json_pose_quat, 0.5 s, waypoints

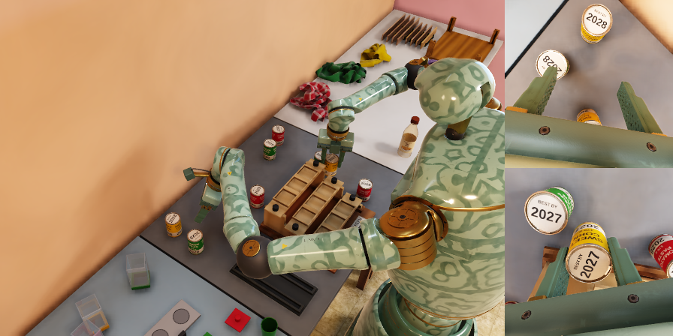R 462 -187 84, 0 1 -100, -90 -43 -1, 44. L 653 250 127, 35 19 -92, 47 -88 0, 73. Base. Camera 38 891 1142, 41 -59 -70, -81 -58 2
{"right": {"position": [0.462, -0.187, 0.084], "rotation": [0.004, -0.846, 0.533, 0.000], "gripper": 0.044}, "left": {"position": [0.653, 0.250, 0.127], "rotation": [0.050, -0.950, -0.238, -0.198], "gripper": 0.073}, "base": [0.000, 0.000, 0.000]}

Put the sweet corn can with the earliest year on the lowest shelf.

{"right": {"position": [0.415, -0.151, 0.169], "rotation": [0.002, -0.903, 0.430, 0.002], "gripper": 0.034}}
